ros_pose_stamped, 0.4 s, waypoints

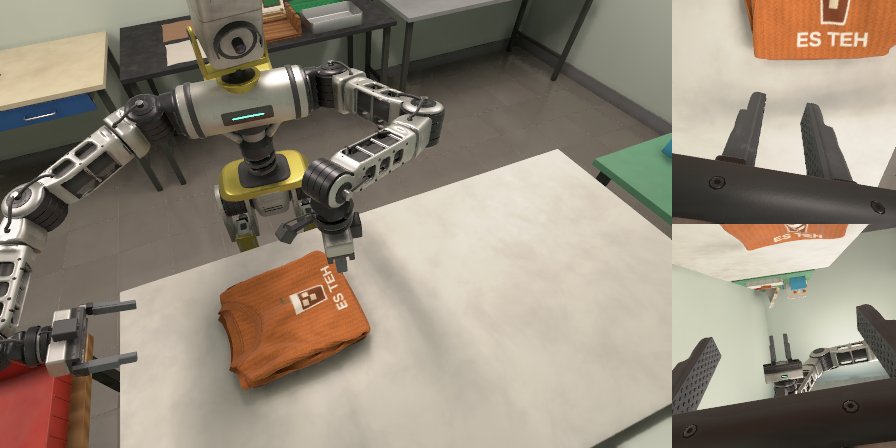R 480 -317 261, -8 93 -35, -99 -12 -8, 110. L 488 109 332, 0 6 -100, -99 12 1, 30. Base. Camera 862 19 912, -61 14 -78, 27 96 -4
right_pose: {position: {x: 0.4796, y: -0.3172, z: 0.2608}, orientation: {x: -0.631, y: 0.527, z: 0.403, w: 0.402}}
right_gripper: {position: 0.1095}
left_pose: {position: {x: 0.4881, y: 0.1093, z: 0.3320}, orientation: {x: -0.664, y: 0.747, z: 0.023, w: 0.019}}
left_gripper: {position: 0.0299}
base: {forward: 0.0000, left: 0.0000, turn_left: 0.000}

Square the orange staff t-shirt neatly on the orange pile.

right_pose: {position: {x: 0.4728, y: -0.3194, z: 0.2728}, orientation: {x: -0.638, y: 0.517, z: 0.404, w: 0.404}}
right_gripper: {position: 0.1100}
left_pose: {position: {x: 0.4765, y: 0.1417, z: 0.3420}, orientation: {x: -0.656, y: 0.754, z: 0.037, w: 0.025}}
base: {forward: 0.0003, left: 0.0000, turn_left: 0.000}
